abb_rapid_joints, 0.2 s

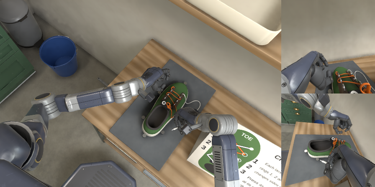R joints 36 70 -74 82 87 -82 -10, 484 -93 132, -34 -3 -94, 52 83 -22, 0, tips 18 36 106, 19 52 108, 7 44 67, -10 41 61, -22 40 55. L joints 41 42 -76 95 7 -44 72, 614 58 130, 42 -48 -77, -91 -20 -37, 5, tips 18 -33 106, 18 -62 108, 6 -44 74, -10 -40 66, -21 -39 59. Torso joints 565. Base. Camera 197 -62 1011, 32 18 -93, 62 -78 6
T_ROB_R: MoveAbsJ [36.3,70.0,-73.8,82.0,86.9,-81.8,-9.9], vmax, fine, tool0;
T_ROB_R: g_MoveTo 0.0;
T_ROB_R: Set_thumb [17.6,36.1,106.1];
T_ROB_R: Set_index [19.1,51.9,108.0];
T_ROB_R: Set_middle [6.8,43.6,67.2];
T_ROB_R: Set_ring [-9.5,40.7,60.6];
T_ROB_R: Set_little [-21.5,40.2,54.8];
T_ROB_L: MoveAbsJ [40.5,42.3,-76.3,94.7,7.0,-43.6,72.2], vmax, fine, tool0;
T_ROB_L: g_MoveTo 5.1;
T_ROB_L: Set_thumb [17.6,-33.0,106.0];
T_ROB_L: Set_index [18.1,-62.4,107.6];
T_ROB_L: Set_middle [6.5,-43.9,74.4];
T_ROB_L: Set_ring [-9.9,-40.3,65.8];
T_ROB_L: Set_little [-21.3,-38.9,59.2];
Set_torso [565.4];
Set_base [0.0,0.0,0.0];

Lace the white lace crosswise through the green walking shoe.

T_ROB_R: MoveAbsJ [31.5,73.3,-72.7,75.9,83.3,-80.5,-3.4], vmax, fine, tool0;
T_ROB_R: Set_thumb [17.8,38.9,104.9];
T_ROB_R: Set_index [19.6,50.2,107.1];
T_ROB_R: Set_middle [6.8,43.6,67.1];
T_ROB_R: Set_ring [-9.6,40.7,60.1];
T_ROB_R: Set_little [-21.3,40.2,54.8];
T_ROB_L: MoveAbsJ [40.5,42.4,-76.3,94.7,7.0,-43.6,72.2], vmax, fine, tool0;
T_ROB_L: g_MoveTo 5.5;
T_ROB_L: Set_thumb [17.6,-33.1,106.1];
T_ROB_L: Set_index [17.2,-62.4,108.2];
T_ROB_L: Set_middle [5.7,-44.2,74.3];
T_ROB_L: Set_ring [-10.0,-40.2,65.5];
T_ROB_L: Set_little [-21.0,-38.9,59.3];
Set_base [0.0,-0.1,0.0];
